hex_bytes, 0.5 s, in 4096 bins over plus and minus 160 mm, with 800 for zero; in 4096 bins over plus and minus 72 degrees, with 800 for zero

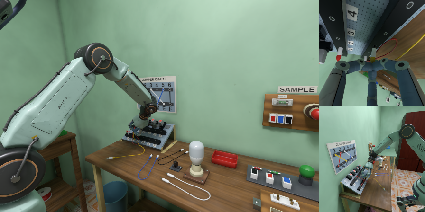R -171 320 866, -46 75 48, -58 15 -80, 0, tips 0 -5 133, 7 4 134, -5 4 134. Base. Camera 418, -1 19 98, 100 5 0

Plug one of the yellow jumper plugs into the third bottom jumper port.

81C83480D800800800D31800800800800800800800800800800800800
